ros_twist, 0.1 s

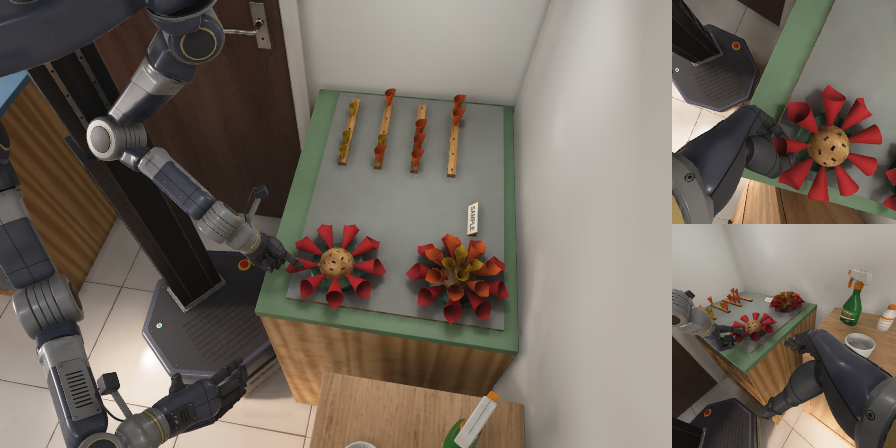R 501 -124 174, -55 42 -72, 52 85 10, 96, tips 15 -12 123, 21 106 124, 4 106 125, -13 107 122, -28 104 102. L 369 170 56, 74 39 -54, 63 -14 76, 10, tips 15 -29 124, 15 -63 125, 7 -45 63, -10 -43 56, -22 -42 51. Base. Camera 899 -103 1066, -45 34 -83, 65 76 -5

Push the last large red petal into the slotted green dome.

right_twist: {linear: {x: 0.000, y: 0.000, z: 0.000}, angular: {x: 0.00, y: 0.00, z: 0.00}}
right_gripper: {position: 0.096}
right_thumb: {thumb_x: 0.000, thumb_y: 0.000, thumb_z: 0.000}
right_index: {index_x: 0.000, index_y: 0.000, index_z: 0.000}
right_middle: {middle_x: 0.000, middle_y: 0.000, middle_z: 0.000}
right_ring: {ring_x: 0.000, ring_y: 0.000, ring_z: 0.000}
right_little: {little_x: 0.000, little_y: 0.000, little_z: 0.000}
left_twist: {linear: {x: 0.005, y: 0.012, z: -0.007}, angular: {x: -0.07, y: -0.05, z: 0.01}}
left_gripper: {position: 0.000}
left_thumb: {thumb_x: 0.000, thumb_y: 0.000, thumb_z: 0.000}
left_index: {index_x: 0.000, index_y: 0.000, index_z: 0.000}
left_middle: {middle_x: 0.000, middle_y: 0.000, middle_z: 0.000}
left_ring: {ring_x: 0.000, ring_y: 0.000, ring_z: 0.000}
left_little: {little_x: 0.000, little_y: 0.000, little_z: 0.000}
cmd_vel: {linear: {x: 0.000, y: 0.000}, angular: {z: 0.00}}
